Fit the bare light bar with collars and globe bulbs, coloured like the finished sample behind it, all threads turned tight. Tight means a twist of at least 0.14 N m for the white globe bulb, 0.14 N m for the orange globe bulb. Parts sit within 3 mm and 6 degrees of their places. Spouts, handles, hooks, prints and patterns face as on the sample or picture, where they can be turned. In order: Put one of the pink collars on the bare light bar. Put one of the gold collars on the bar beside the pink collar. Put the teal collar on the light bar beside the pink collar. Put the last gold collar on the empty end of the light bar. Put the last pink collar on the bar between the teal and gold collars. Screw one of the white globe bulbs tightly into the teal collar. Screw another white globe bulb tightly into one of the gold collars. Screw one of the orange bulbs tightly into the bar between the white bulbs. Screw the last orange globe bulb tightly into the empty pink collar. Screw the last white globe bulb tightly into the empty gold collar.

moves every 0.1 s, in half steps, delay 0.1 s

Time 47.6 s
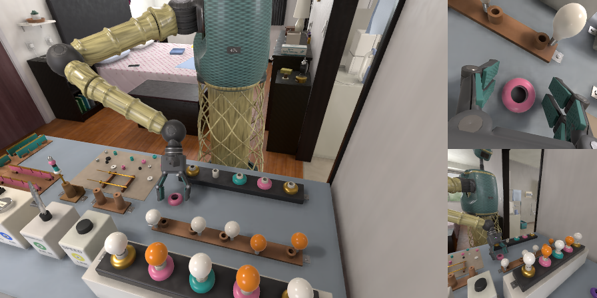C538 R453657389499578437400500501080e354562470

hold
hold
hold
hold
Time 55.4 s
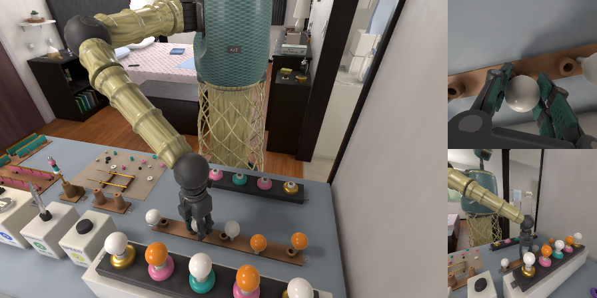C538 R479652355500600500571500430041e405536428

R500468502500500500495
R507460509500494500500
R517464522500486500500
R533472544500462500500
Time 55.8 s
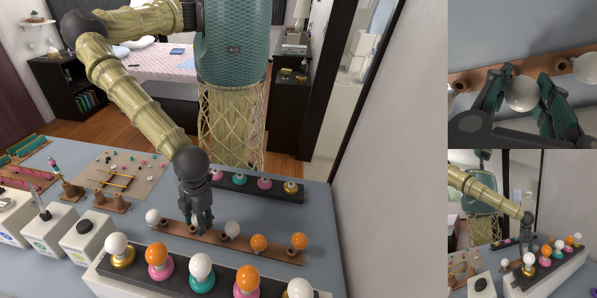C538 R481645357500600500575500434041e403531429

R548476565500432500500
R559482582500412500500
R564486587500404502500
R564488585500402502500e510494497
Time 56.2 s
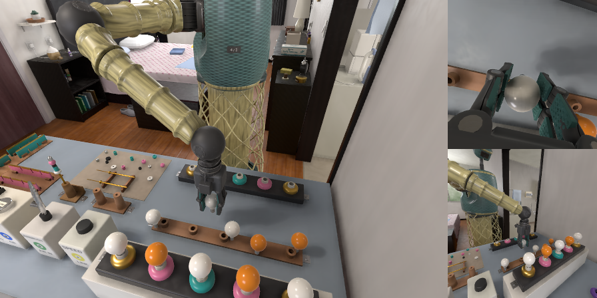C538 R491642371500600499598500479041e402528430

R564488585502402500500
R564490587502404500500
R564490587502404500500
R564492585502406500500
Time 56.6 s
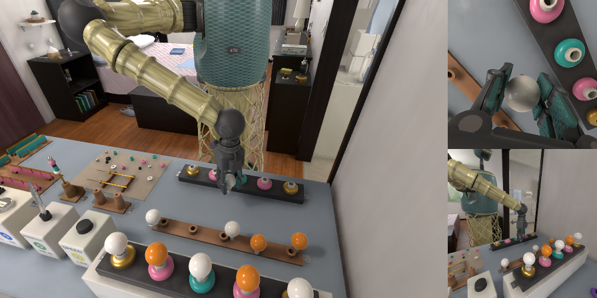C538 R504639389500600499587500550041e405525429

R561492580500412500500
R548494565500436500500
R534498548502468500500
R518502526502488500500
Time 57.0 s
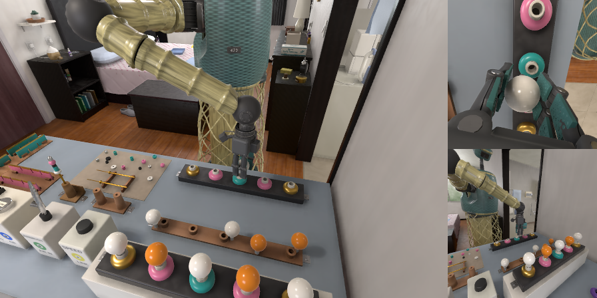C538 R517638406500600500546500589041e413523426

hold
R500500500
hold
hold
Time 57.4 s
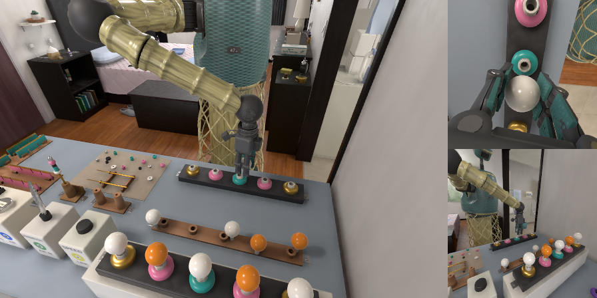C538 R517638407500600500545500589041e414523426

R498500500
R494502503
R491504505
R491504505
R491502505
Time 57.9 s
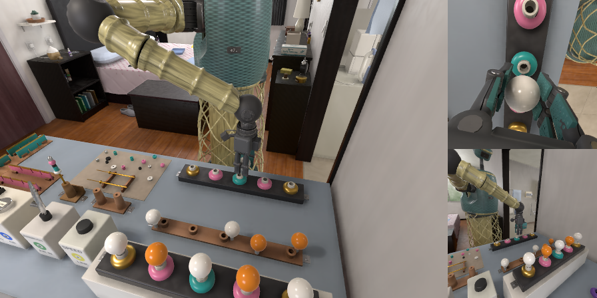C538 R516639408500600500545500589041e412523426

R491502505
R493504505
R493506505
R494508503e492512501
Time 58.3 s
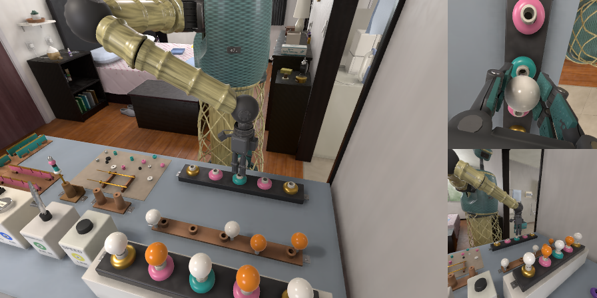C538 R514639409500600500545500589041e411523427

R498510502
R500510500
R500512500
R502510500
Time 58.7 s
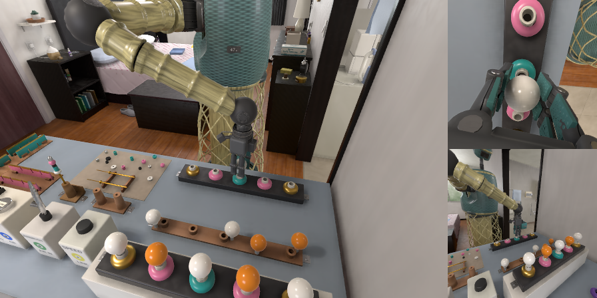C538 R513641409500600500545500589041e410525427

R502512500
R502510500
R500500500
R502500500
